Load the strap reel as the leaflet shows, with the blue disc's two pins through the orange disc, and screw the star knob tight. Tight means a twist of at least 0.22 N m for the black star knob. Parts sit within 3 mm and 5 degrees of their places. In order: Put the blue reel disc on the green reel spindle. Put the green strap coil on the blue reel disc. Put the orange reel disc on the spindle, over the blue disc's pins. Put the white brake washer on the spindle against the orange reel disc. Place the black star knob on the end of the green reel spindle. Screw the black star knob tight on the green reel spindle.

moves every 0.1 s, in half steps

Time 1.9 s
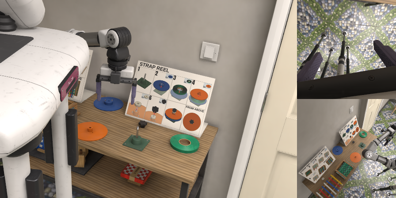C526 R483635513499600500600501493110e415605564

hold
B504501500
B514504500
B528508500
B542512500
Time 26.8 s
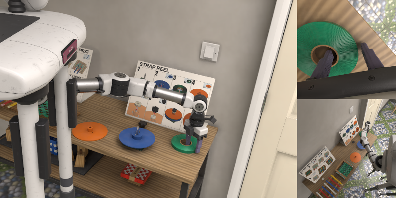C526 R571716566500600499554499416058e482645575

hold
hold
hold
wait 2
R500474500
R498446499
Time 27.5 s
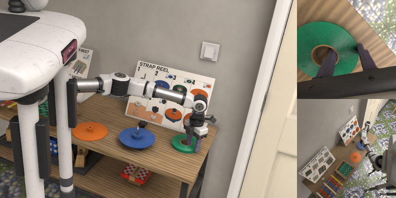C526 R571714566500600499554499416045e482644575

R496414500
R489400499
R466400498
R439416498500498500500
R412446499500496500500
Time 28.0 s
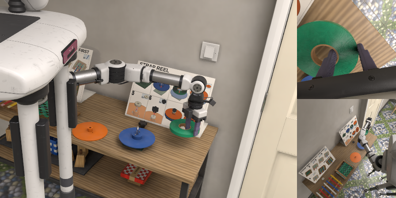C526 R567694566501600500554499416045e475632585

R397472499499494502500
R389488497499494502500e424496575
R387494497499494502500
R385498496499494502500
R387498497499494502500
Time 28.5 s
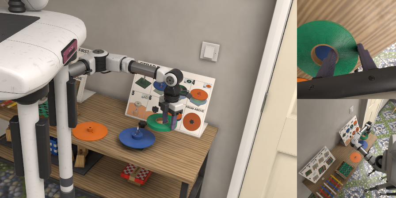C526 R540688565501600500558499419045e454629604

R392498497499494502500
R398500497499494502500
R422516497
R451532497499498502500
R478546499
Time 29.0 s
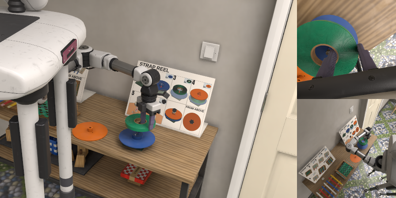C526 R515690564501600499562499422045e438630613

R493552501
R499550502
R500544500
R500526500502500501500
hold
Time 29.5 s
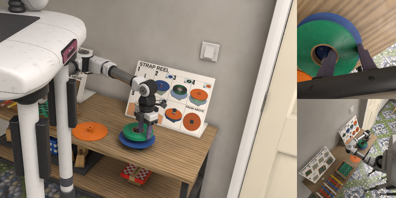C526 R514701564501600499562499422045e437636613

hold
hold
R499502497
R496506494501500503500
R495510496
R498510499502500501500
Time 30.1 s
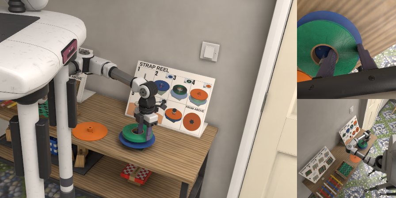C526 R513703563499600500562500422045e438636613

R500510500
R500510500
hold
R500502500
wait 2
R500500500500500500514
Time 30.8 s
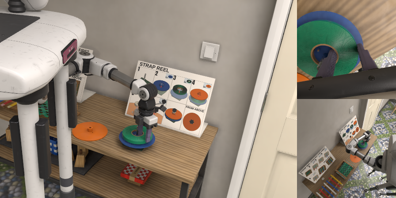C526 R513705563500600500562500422045e438637612

R500500500500500500505
hold
hold
hold
hold
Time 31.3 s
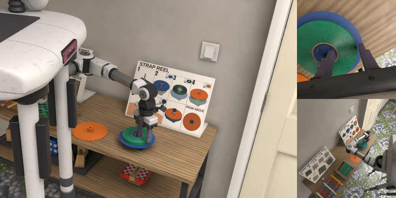C526 R513705563500600500562500422050e438637612

hold
hold
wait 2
R500476500
R498452499
R488426503500498500500e484470506
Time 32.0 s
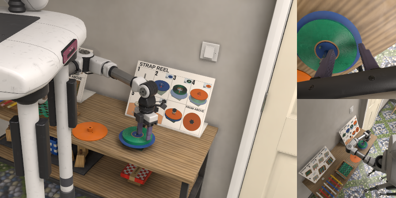C526 R513701563500600500562500422050e438634613

R473420512500492500500
R446442526500472500500
R423476537500450500500
R408500542499438502500
R405506544499440502500
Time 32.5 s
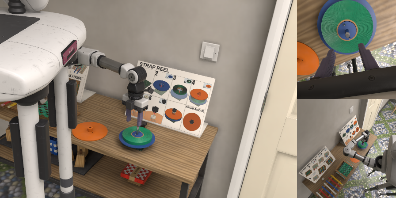C526 R498689570500600500583500444050e421629617

R402508545499442502500
R402508545500442500500
R402508545500444500500
R402508545499444502500
R402508545499444502500e379508480
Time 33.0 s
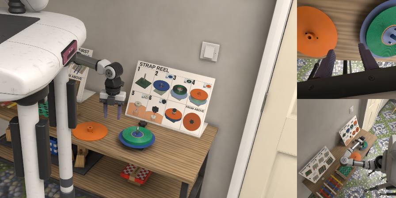C526 R473691581500600500600500492050e390628617

R403510544499442502500
R412512539500440500500
R425518534500442500500
R444532527500462500500
R458546520
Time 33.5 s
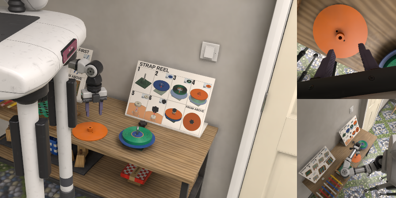C526 R452696590501600500592500539050e364631609

R477550512
R489544506
R497526503
hold
hold
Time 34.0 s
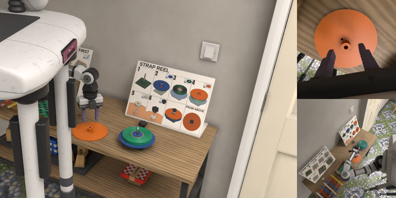C526 R449704592500600500592500540050e360634607

R500500500
R501504498
R501520494
R501534487500498500500
R501540489
R498538495
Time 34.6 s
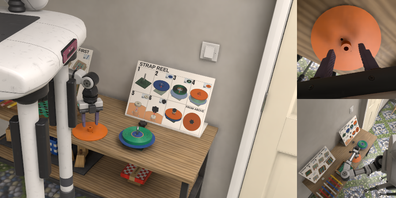C526 R449709590500600500591500540050e361637608

R499536497
R500532500
R500518500
R500506500
hold
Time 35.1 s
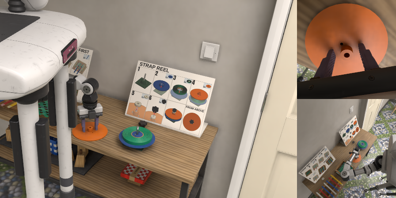C526 R449716590500600500591500540050e361640608

R500500500500500500462
hold
hold
hold
hold
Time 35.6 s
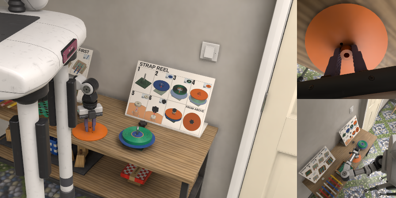C526 R449716590500600500591500540023e361640608

hold
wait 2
R500474500
R501444498e498474499
R505414498e499462502
R513398495500502500500
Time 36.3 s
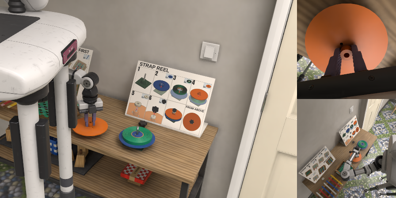C526 R449706590500600500591500540023e361636608

R539402487500508500500
R567424478499516502500
R593454470499520502500
R606480465500524500500
R612494463499524497500
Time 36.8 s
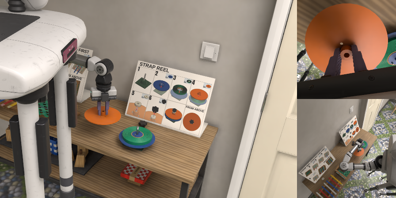C526 R464690585499600500595501530023e383627616

R613496466498524499500
R611498465498524499500e630510509
R611498465501524498500
R606498465501522498500
R597498470501520498500
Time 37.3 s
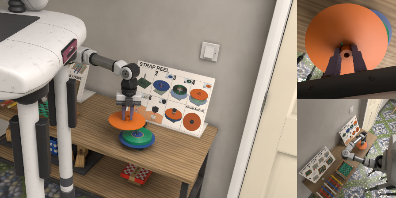C526 R496689576499600500600501507023e416628618

R569510479500516500500
R541522488500510500500
R517518497
R504508500
R500500500
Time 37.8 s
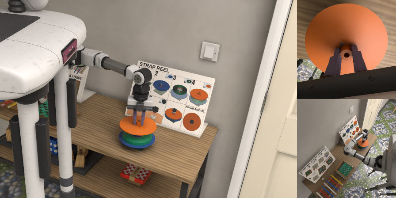C526 R506692573499600500600501499023e427629616

hold
hold
R500502500
R499506502501502498500
R499510502501514498500
R500514500500526500500
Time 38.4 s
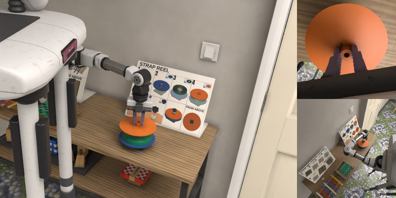C526 R506694573500600500600500492023e427630616

R500516500500532500500
R500516500500534500500
R500514500500534500500
R500514500500534500500
R500512500500534500500
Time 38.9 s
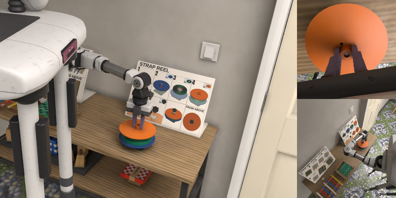C526 R506698573500600500593500463023e427632616

R500508500500534500500
R502504501500534500500
R502504501500534500500
R500504500500534500500
R500506500500534500500
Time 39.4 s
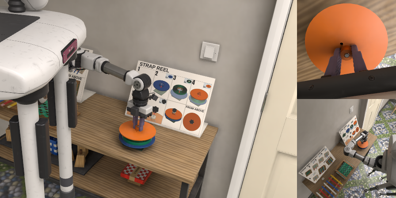C526 R506699573499600499577500436023e427633616

R502506501500532500500
R502506501502530501500
R502504501503520499500
R500504500501508498500
hold
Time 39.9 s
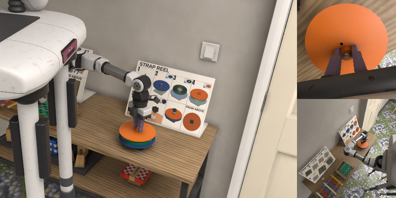C526 R506700573500600500564500424023e427633616

R500502500
hold
hold
R500504500
R500508500
R502512501
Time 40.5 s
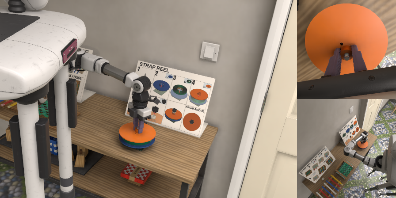C526 R506702573500600500565500424023e427634616

R502512501
R501512503
R499510502
R499506502
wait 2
R502502501
R502502501500500500519
hold
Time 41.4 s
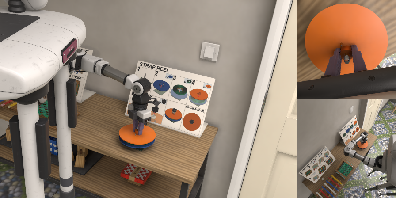C526 R506704573499600499565500424023e428635616

hold
hold
R500500500
hold
hold
hold
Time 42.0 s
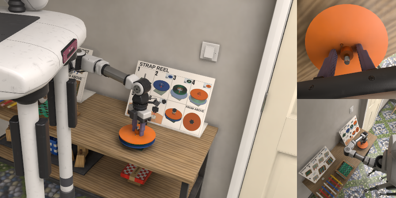C526 R506704573500600500565500424042e428635616

R500472500
R495444502500500500512
R478424514500498500500
R458426529500494500500
R434450549500488500500
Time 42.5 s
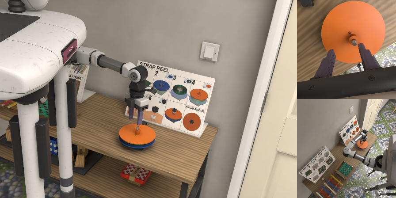C526 R500689577500600500567500426054e422628617

R414482562500484500500
R405500569499482502500
R402504570499482502500
R403504568502484501500e383508491
R403504568502484501500
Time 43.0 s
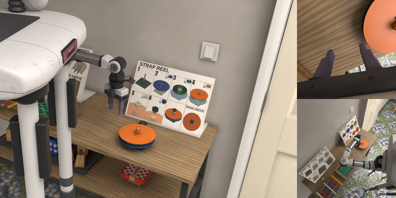C526 R476689594500600500577500436054e392627618

R405504569500482500500
R404504570499482502500
R402504570499484502500
R403504568502484501500
R403502568502482501500
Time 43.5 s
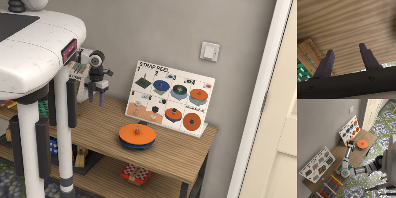C526 R451690611500600500586500449054e363628608

R405502569502482501500
R404502570499484502500
R405504569499484502500
R403504568500482500500
R403504568502482501500
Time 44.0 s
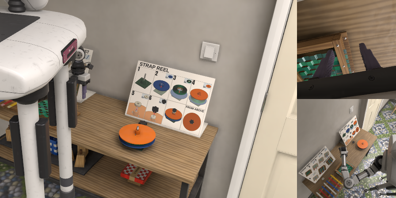C526 R426691629500600499593499463054e344629595

R403502568502484501500
R405502569502484501500
R405502569500484500500e472510470
R405502569500482500500
R403504568502482501500
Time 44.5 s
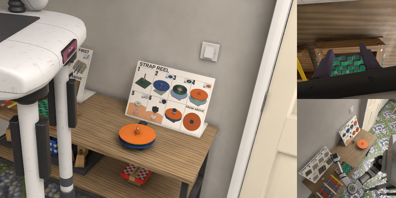C526 R401691646500600499597499478054e335631586

R403502568502484501500
R403502568502484501500
R405502569500482500500
R405504569500482500500
R405504569502484501500
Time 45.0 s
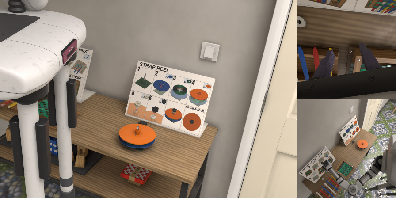C526 R376692663501600499600499492054e333631584

R405504569502484501500
R406502567502482501500
R412506563501480503500
R421514558501482503500
R440530545502488501500
